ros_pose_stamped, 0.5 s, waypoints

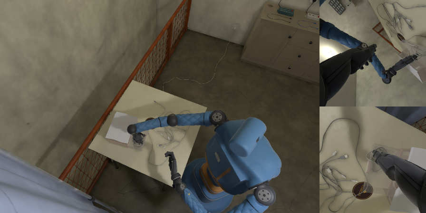R 523 -474 872, -72 -37 -59, 53 26 -81, 27, tips 58 103 74, 33 143 96, 6 150 104, -22 144 97. L 486 -184 1025, 62 -79 0, 79 62 0, 0, tips 67 -95 79, 27 -80 104, 6 -85 111, -16 -79 105. Camera 690 181 2377, -21 -48 -85, -93 37 3
right_pose: {position: {x: 0.5226, y: -0.4740, z: 0.8721}, orientation: {x: -0.468, y: -0.759, z: 0.388, w: 0.234}}
right_gripper: {position: 0.0273}
right_thumb: {thumb_x: 0.0576, thumb_y: 0.1031, thumb_z: 0.0740}
right_index: {index_x: 0.0334, index_y: 0.1434, index_z: 0.0962}
right_middle: {middle_x: 0.0056, middle_y: 0.1504, middle_z: 0.1036}
right_ring: {ring_x: -0.0218, ring_y: 0.1436, ring_z: 0.0973}
left_pose: {position: {x: 0.4861, y: -0.1835, z: 1.0249}, orientation: {x: 0.309, y: 0.635, z: -0.310, w: 0.636}}
left_gripper: {position: 0.0000}
left_thumb: {thumb_x: 0.0667, thumb_y: -0.0952, thumb_z: 0.0792}
left_index: {index_x: 0.0272, index_y: -0.0805, index_z: 0.1042}
left_middle: {middle_x: 0.0056, middle_y: -0.0845, middle_z: 0.1107}
left_ring: {ring_x: -0.0158, ring_y: -0.0790, ring_z: 0.1054}

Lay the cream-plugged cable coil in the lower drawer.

right_pose: {position: {x: 0.5124, y: -0.4591, z: 0.8621}, orientation: {x: -0.604, y: -0.703, z: 0.297, w: 0.230}}
right_gripper: {position: 0.0280}
right_thumb: {thumb_x: 0.0579, thumb_y: 0.1026, thumb_z: 0.0747}
right_index: {index_x: 0.0334, index_y: 0.1444, index_z: 0.0952}
right_middle: {middle_x: 0.0056, middle_y: 0.1522, middle_z: 0.1025}
right_ring: {ring_x: -0.0215, ring_y: 0.1436, ring_z: 0.0972}
left_pose: {position: {x: 0.4869, y: -0.1833, z: 1.0257}, orientation: {x: 0.308, y: 0.636, z: -0.310, w: 0.636}}
left_index: {index_x: 0.0273, index_y: -0.0806, index_z: 0.1042}
left_middle: {middle_x: 0.0056, middle_y: -0.0843, middle_z: 0.1112}
left_ring: {ring_x: -0.0158, ring_y: -0.0792, ring_z: 0.1055}
